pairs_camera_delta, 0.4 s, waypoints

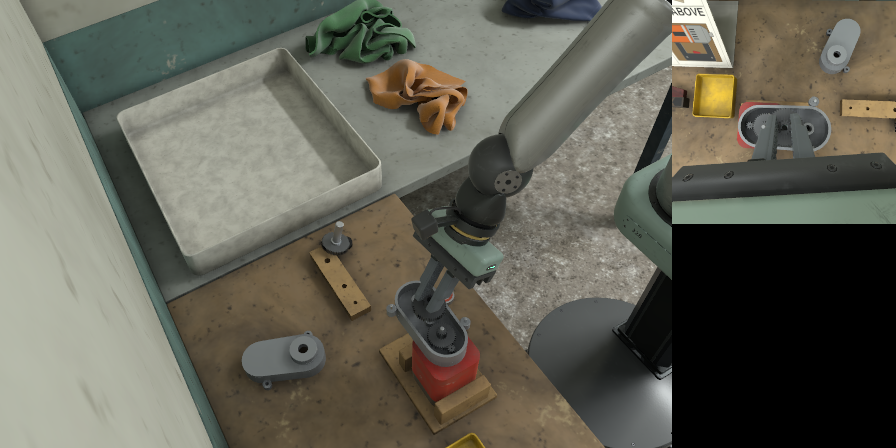R 131 104 893, -31 78 55, -59 -61 54, 14. Camera 987, -9 -61 -79

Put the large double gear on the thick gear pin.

position x=+2 y=+2 z=+3 grip=-14
